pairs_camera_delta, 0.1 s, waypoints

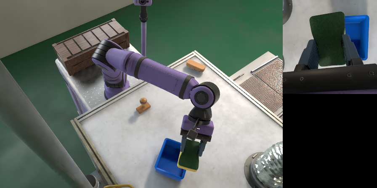R 166 181 752, -15 94 30, -97 -21 16, 47. Camera 856, -1 -58 -81

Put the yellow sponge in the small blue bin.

position x=-8 y=+13 z=-5 rotation rx=+0.1 ry=+3.4 rz=+5.6 grip=-2
